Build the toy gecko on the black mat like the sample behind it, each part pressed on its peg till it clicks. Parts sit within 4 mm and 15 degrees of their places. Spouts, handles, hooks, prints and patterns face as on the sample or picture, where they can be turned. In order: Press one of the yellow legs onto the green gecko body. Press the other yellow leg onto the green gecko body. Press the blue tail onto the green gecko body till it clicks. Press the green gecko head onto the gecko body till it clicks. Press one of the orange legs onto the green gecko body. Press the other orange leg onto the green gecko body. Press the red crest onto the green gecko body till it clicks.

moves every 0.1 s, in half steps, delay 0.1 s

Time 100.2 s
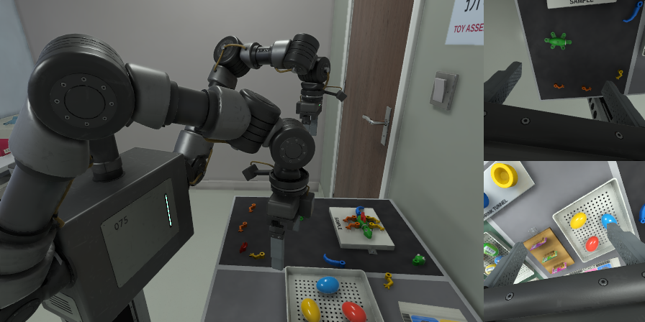C523 R513594360500600500541500591110e448509333 L546574462500600500459500409110e487509486

hold
L500498500
L500496500
Re504494499 L500492500e500492500
Re506490498 L500488500e501486502
Re507486497 L499484498e501482502
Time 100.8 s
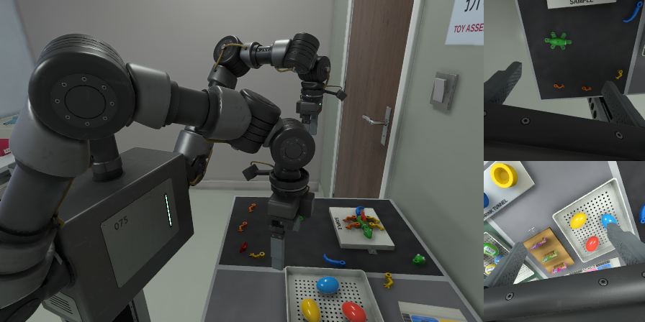C523 R513594360500600500541500591110e448509333 L546573462500600500459500409110e487509486

Re509486496 L497480499e501480502
R500502500e511484496 L500476500e501476502
Re511482496 L500472500e500474500
Re512480498 L500470500e500470500
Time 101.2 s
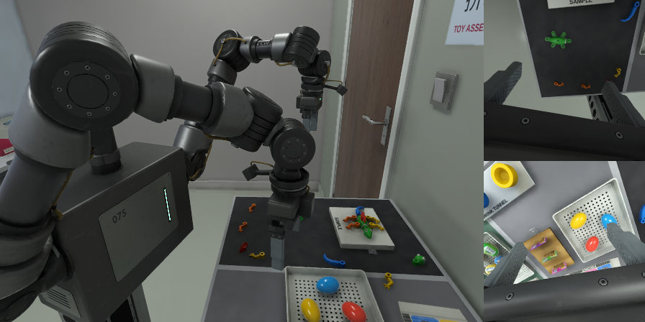C523 R513594360500600500541500591110e450506333 L546569462500600500459500409110e487504486

Re514476497 L500466500e500466500
Re516476496 L500464500e501464502
Re518476495 L498462501e501462502
Re518474497 L497460499e500460500
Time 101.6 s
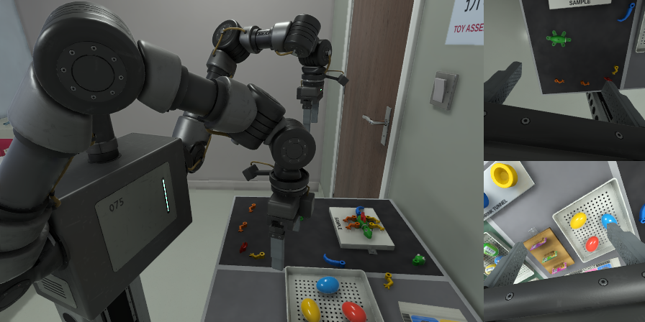C523 R513594360500600500541500591110e453501332 L546562462500600500459500409110e487497486

Re518474497 L499458498e500458500
Re520474497 L500456500e499456498
Re521474498 L500454500e499456498
Re521476498 L500452500e499454498
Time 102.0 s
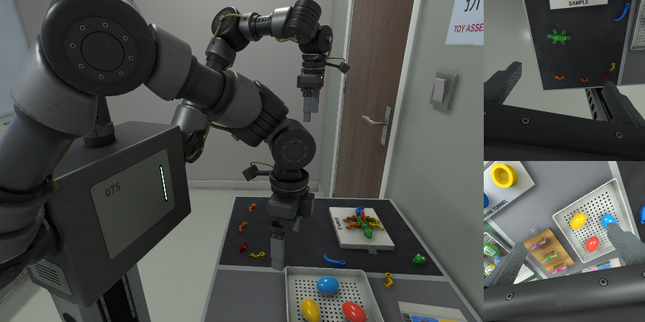C523 R513594360500600500541500591110e457496331 L546553462500600500459500409110e487488486

Re521476498 L500454500e499456498
Re519476499 L500454500e499456496
Re520478501 L499452498e499456496
Re520478501 L497454499e499456496
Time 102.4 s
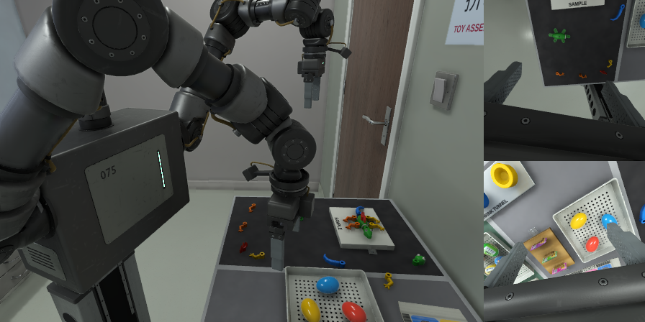C523 R513594360500600500541500591110e462490331 L546543462500600500459500409110e487479485

Re520480501 L500456500e499458498
Re519480499 L500458500e500458500
Re520480501 L500460500e501458502
Re520480501 L500460500e501460504
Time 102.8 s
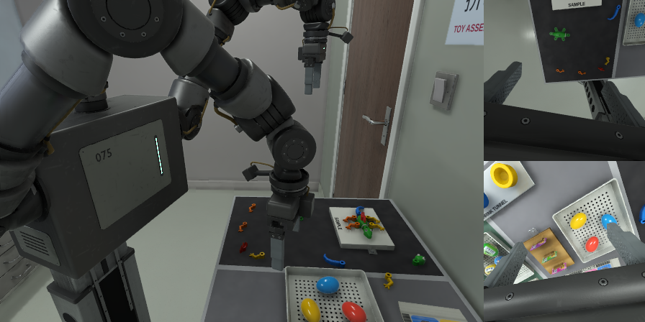C523 R513594360500600500541500591110e466486332 L546533462500600500459500409110e487469484

Re520482501 L500462500e501460504
Re520482501 L499464498e502462506
R499498498e518482502 L497468499e503464507
Re513486501 L498472501e501470504
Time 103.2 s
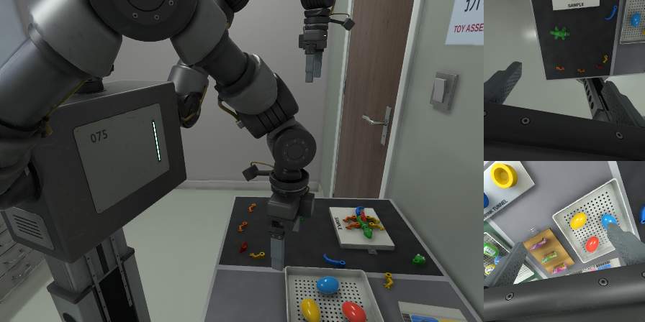C523 R513594360500600500541500591110e470482332 L546525462500600500459500409110e487461485

Re511490502 L500474500e500474500
Re509492501 L500476500e499478498
R500498500e507492502 L500480500e499480498
R500498500e505494502 L500484500e500486500
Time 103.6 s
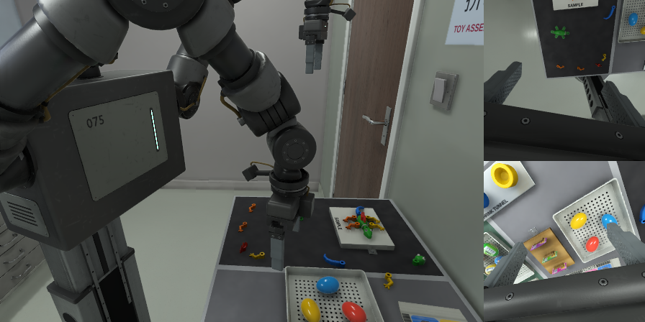C523 R513594360500600500541500591110e473480332 L546520462500600500459500409110e487455486

Re504496500 L500488500e500490500
hold
hold
L499498498
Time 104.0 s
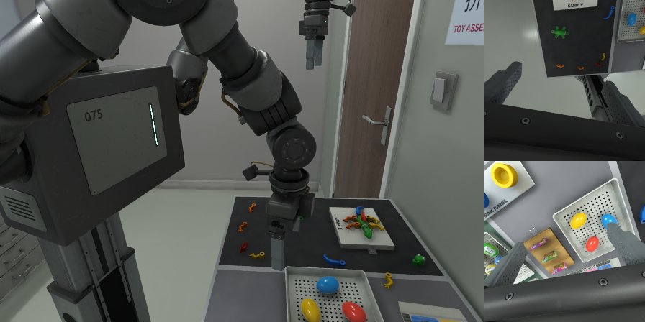C523 R513594360500600500541500591110e474479332 L546517462500600500459500409110e487453486

hold
hold
hold
hold
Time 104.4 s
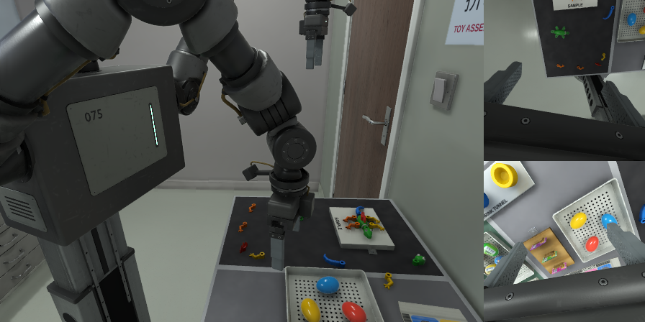C523 R513594360500600500541500591110e474479332 L546517462500600500459500409110e487453486

Re506508483
Re511518468
Re513522463
hold
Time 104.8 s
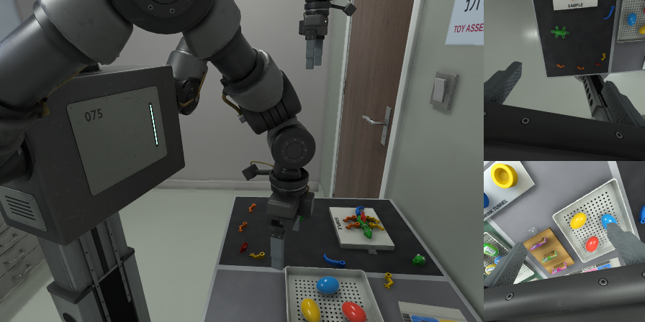C523 R513594360500600500541500591110e475481329 L546517462500600500459500409110e487453486

hold
hold
hold
B500500502
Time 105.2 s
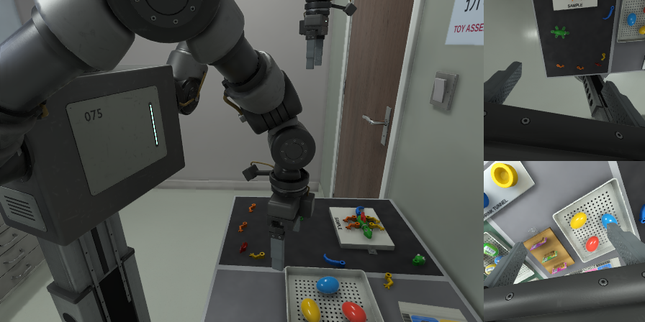C523 R513594360500600500541500591110e476483326 L546517462500600500459500409110e487453486

B500500508
B501500517
B502500526
L498500505 B502500534
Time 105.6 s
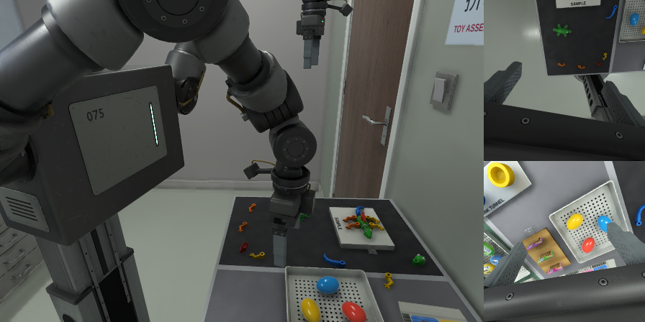C523 R514594363500600500538500592110e478483328 L544517466500600500462500407110e485453488

R500500504 B503500542
R500498504 L498500505 B503500550
B503500556
B504500561
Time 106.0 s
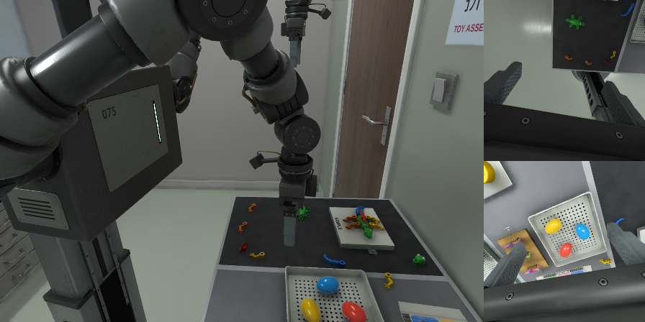C523 R519594379500600500525500597110e487483338 L534517485500600500475500403110e474453497

R498500501 B504500567
L498500501 B504500572
B505500576
B505500578
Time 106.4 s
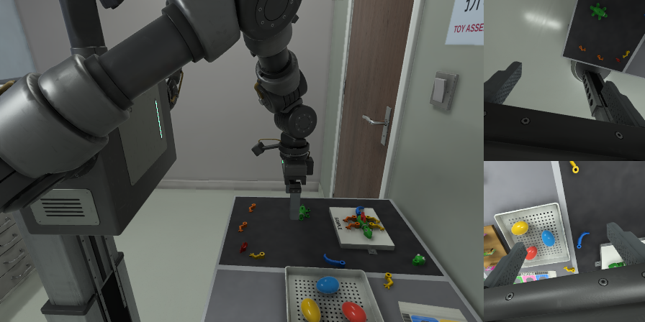C523 R522594402500600500504500600110e498483355 L514517509500600500496500400110e454453508

B505500580
B505500582
L497498499 B505500581
B505500580
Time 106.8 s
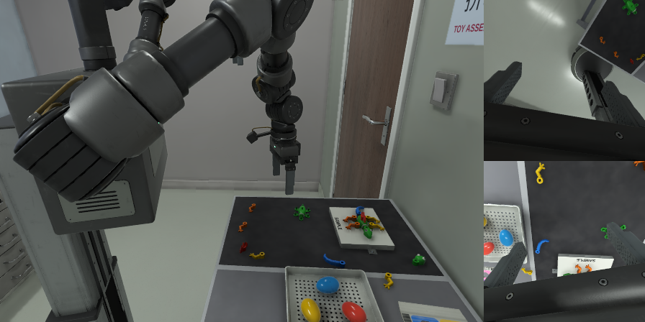C523 R519594431500600500480500598110e508483378 L486517532500600500520500402110e427453516

B505500578
B505500575
B504500571
B504500567
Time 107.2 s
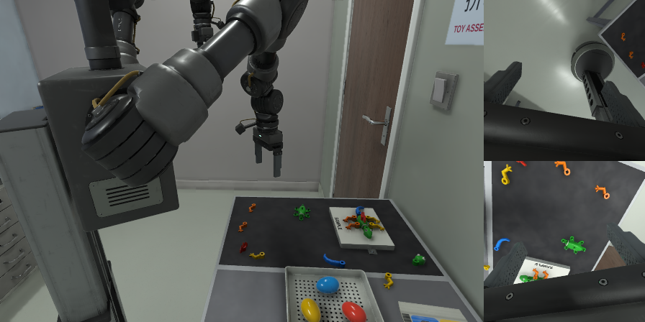C523 R510594456500600500458500591110e511483403 L454517547500600500543500410110e400453518

B504500562
L501498497 B504500556
B503500548
B503500541
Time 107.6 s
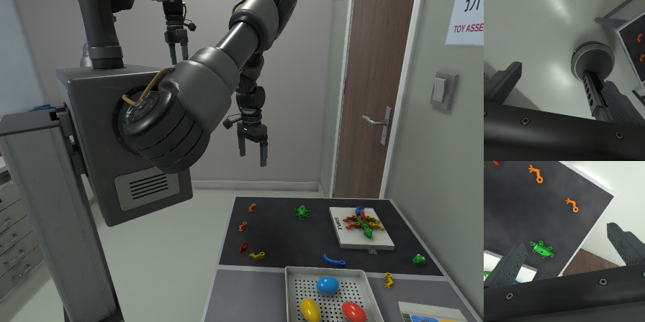C523 R499594473500600500442500581110e510483422 L427517553500600500558500419110e379453514

B502500532
R503500497 L504500499 B502500524
B501500516
L506498498 B500500507
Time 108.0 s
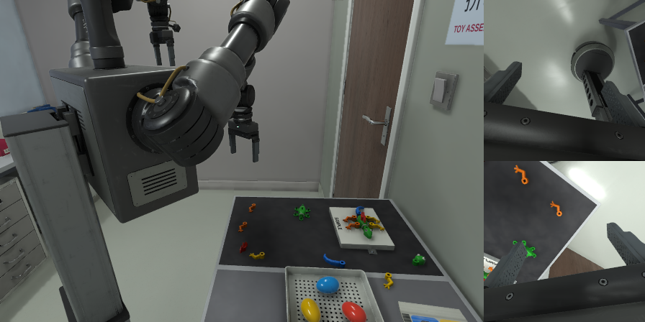C523 R492594481500600500434500576110e507483433 L413517554500600500566500425110e368453511

hold
hold
hold
hold
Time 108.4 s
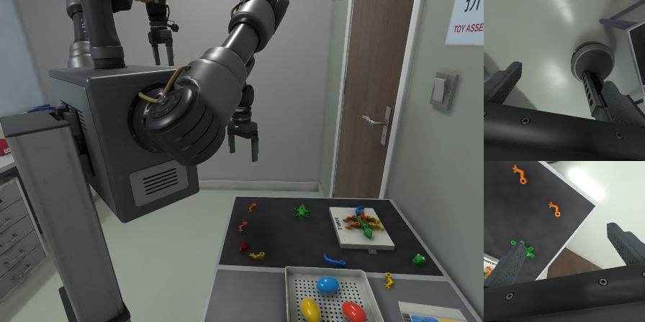C523 R492594482500600500434500575110e507483434 L413517554500600500566500425110e367453510

hold
R500506489500502500460e518508495
R504516473500506500460e536518493
R509534445500514500460e558530484
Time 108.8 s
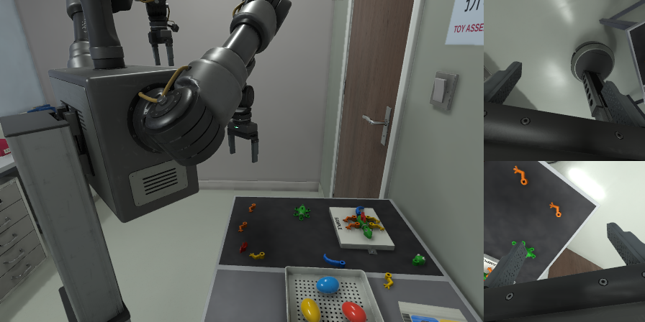C523 R492595480500600500435500576109e508483434 L413517554500600500566500425110e367453510

R515550421500520500460e569538480
R516562404500524500460
R516564397500526500460
R513568394500528500466
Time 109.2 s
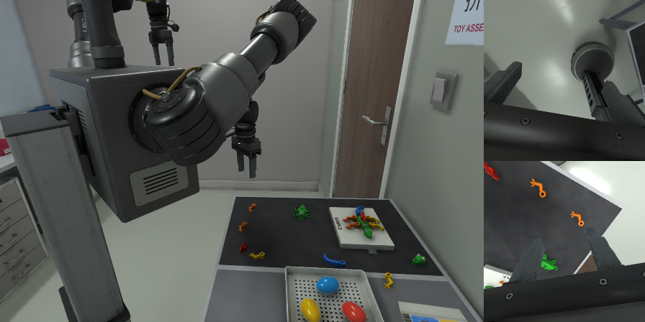C523 R495606463500600500447500585051e521490430 L413517554500600500566500425110e367453510

R513566394500528500500e572572470
R515566395500526500500e584596461
R517566395500526500500e581606454
R518568392498526501500e573612446
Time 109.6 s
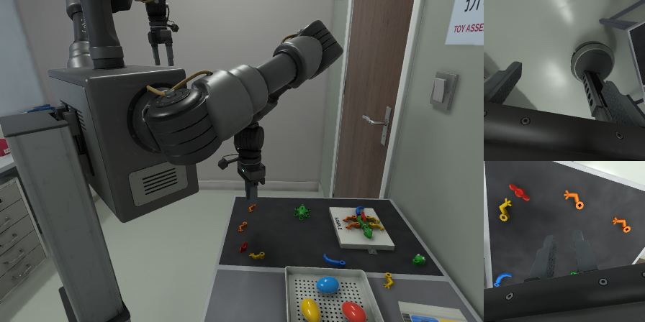C523 R498620441500600501465500594024e537505424 L413517554500600500566500425110e367453510

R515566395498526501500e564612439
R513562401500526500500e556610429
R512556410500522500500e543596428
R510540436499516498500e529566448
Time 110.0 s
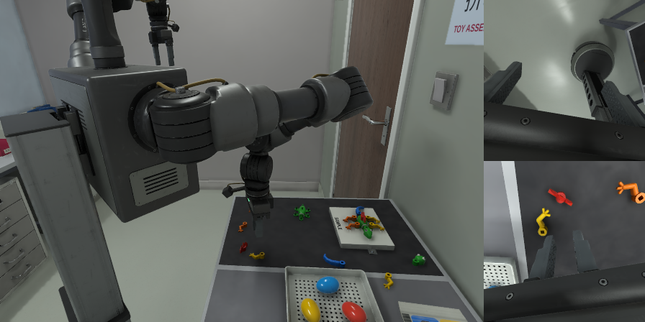C523 R501633419499600500483500599024e551529410 L413517554500600500566500425110e367453510

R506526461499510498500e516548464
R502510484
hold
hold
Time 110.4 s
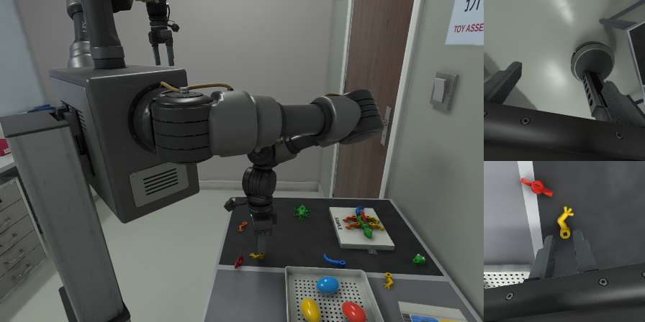C523 R502638412500600500490500599024e555540401 L413517553500600500566500425110e367453510

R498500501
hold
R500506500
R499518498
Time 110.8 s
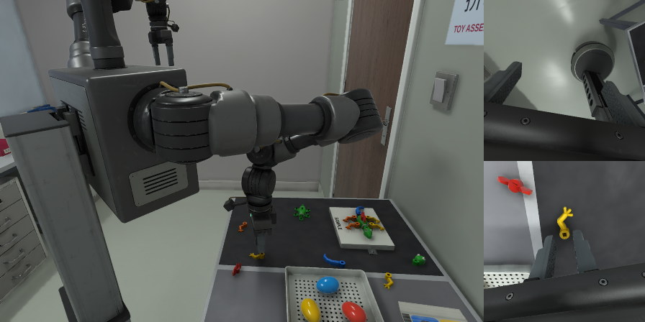C523 R502638412500600500489500599024e555540402 L413517554500600500566500425110e367453510

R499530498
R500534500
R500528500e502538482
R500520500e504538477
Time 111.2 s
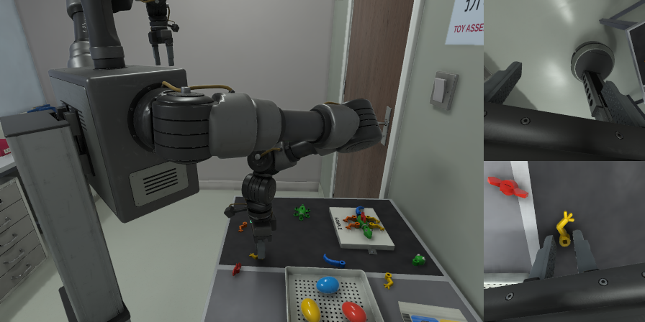C523 R502644412500600500489500599024e555545401 L413517554500600500566500425110e367453510

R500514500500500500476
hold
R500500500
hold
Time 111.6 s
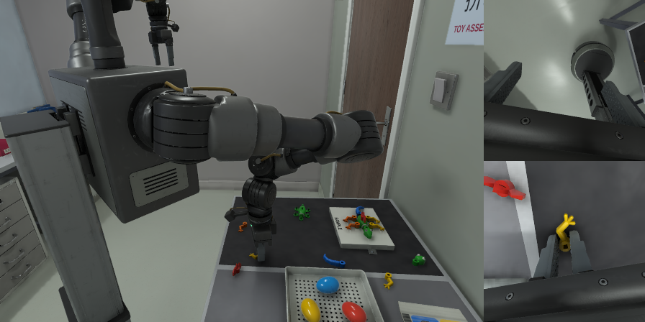C523 R502647412500600500489500599014e555550398 L413517554500600500566500425110e367453510

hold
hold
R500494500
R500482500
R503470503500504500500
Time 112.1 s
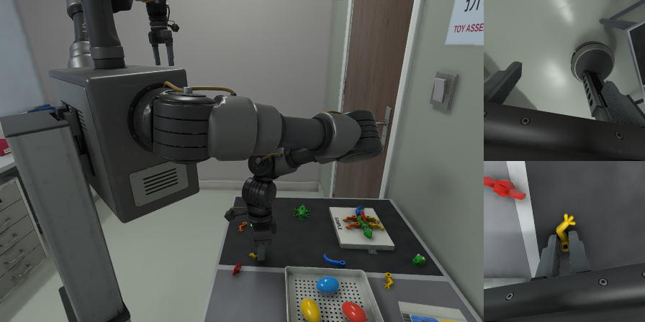C523 R502646412500600500489500599014e555550398 L413517554500600500566500425110e367453510

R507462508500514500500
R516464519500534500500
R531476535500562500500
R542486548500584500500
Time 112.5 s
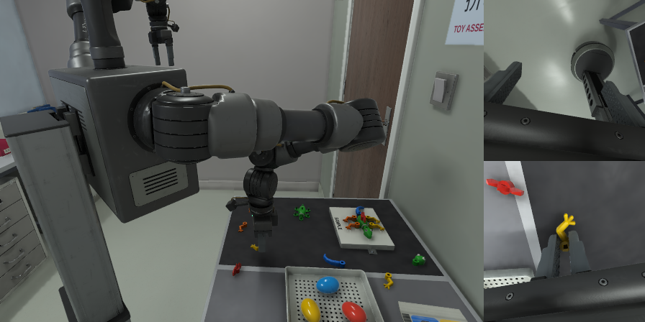C523 R504639414500600500501500600014e556543398 L413517554500600500566500425110e367453510

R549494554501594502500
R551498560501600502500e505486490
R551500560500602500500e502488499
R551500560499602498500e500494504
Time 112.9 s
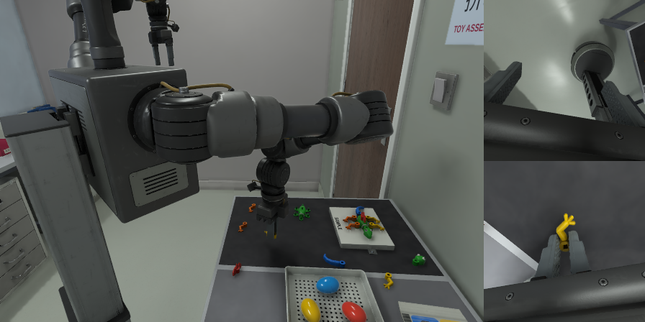C523 R514638425499600500563501578014e558539396 L413517554500600500566500425110e367453510

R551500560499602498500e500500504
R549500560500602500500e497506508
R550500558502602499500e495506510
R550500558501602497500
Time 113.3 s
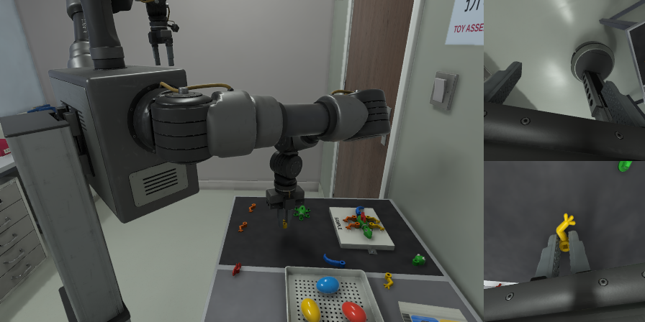C523 R524638438499600499599501513014e557539397 L413517554500600500566500425110e367453510

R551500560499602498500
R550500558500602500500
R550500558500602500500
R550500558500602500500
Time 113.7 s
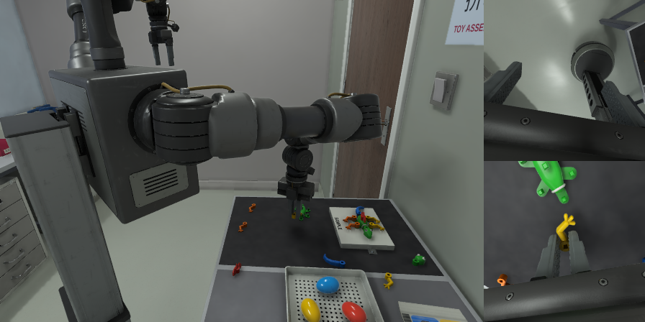C523 R535638451499600500581500441014e555541401 L413517554500600500566500425110e367453510

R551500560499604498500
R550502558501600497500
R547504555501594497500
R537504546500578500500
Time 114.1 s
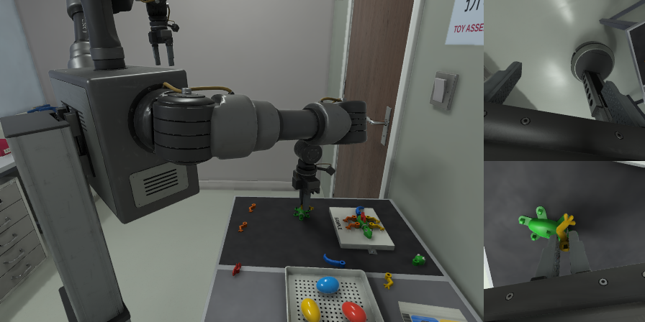C523 R546638463499600500519500402014e551545408 L413517554500600500566500425110e367453510

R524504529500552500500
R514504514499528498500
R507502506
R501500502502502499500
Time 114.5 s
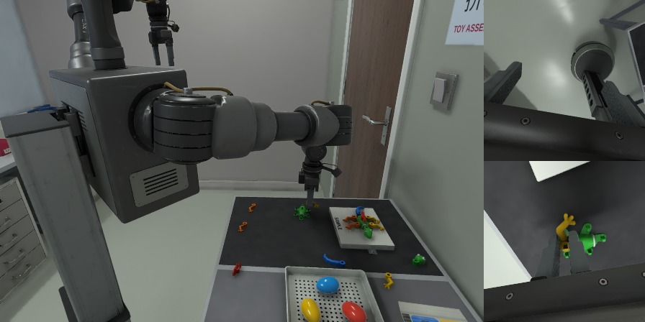C523 R552639470499600499477499403014e546548415 L413517554500600500566500425110e367453510

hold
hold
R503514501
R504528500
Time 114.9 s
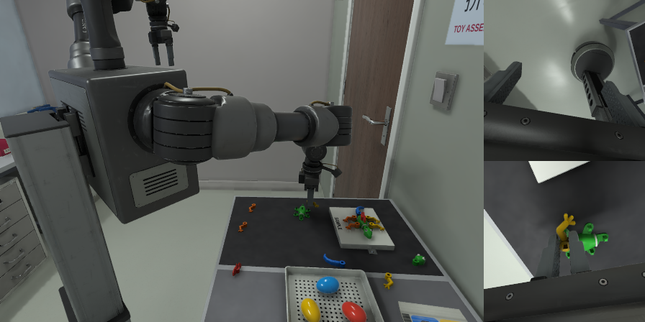C523 R552639470500600500476500403014e546548414 L413517554500600500566500425110e367453510

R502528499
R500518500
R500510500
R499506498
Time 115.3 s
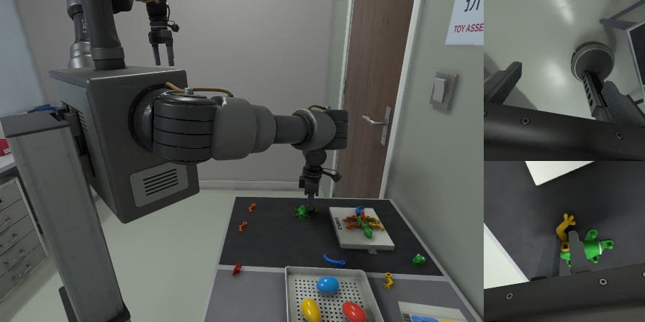C523 R552644471500600500476500403014e545551415 L413517554500600500566500425110e367453510

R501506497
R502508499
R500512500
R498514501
